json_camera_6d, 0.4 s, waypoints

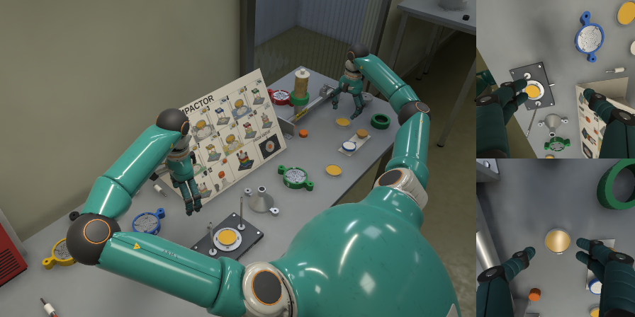R 404 -183 1521, -1 74 68, 74 46 -49, 63, tips 0 -41 145, 12 40 146, -12 40 146. L -141 97 1046, 2 74 68, -51 -58 64, 87, tips 0 53 146, 12 -52 147, -12 -52 147. Base. Camera 957, 0 -73 -68
{"right": {"position": [0.404, -0.183, 1.521], "rotation": [0.671, -0.498, 0.549, 0.741, 0.459, -0.490], "gripper": 0.063, "thumb": [0.000, -0.041, 0.145], "index": [0.012, 0.040, 0.146], "middle": [-0.012, 0.040, 0.146]}, "left": {"position": [-0.141, 0.097, 1.046], "rotation": [-0.859, 0.357, -0.367, -0.512, -0.576, 0.638], "gripper": 0.087, "thumb": [0.000, 0.053, 0.146], "index": [0.012, -0.052, 0.147], "middle": [-0.012, -0.052, 0.147]}, "base": [0.000, 0.000, 0.000]}

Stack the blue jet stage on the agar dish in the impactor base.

{"right": {"position": [0.405, -0.183, 1.521], "rotation": [0.671, -0.498, 0.549, 0.742, 0.458, -0.490], "gripper": 0.064, "thumb": [0.000, -0.041, 0.145], "index": [0.012, 0.040, 0.146], "middle": [-0.012, 0.040, 0.146]}, "left": {"position": [-0.269, 0.150, 1.135], "rotation": [-0.622, 0.533, -0.573, -0.783, -0.422, 0.458], "gripper": 0.088, "thumb": [0.000, 0.053, 0.146], "index": [0.012, -0.052, 0.147], "middle": [-0.012, -0.052, 0.147]}, "base": [0.000, 0.000, 0.000]}
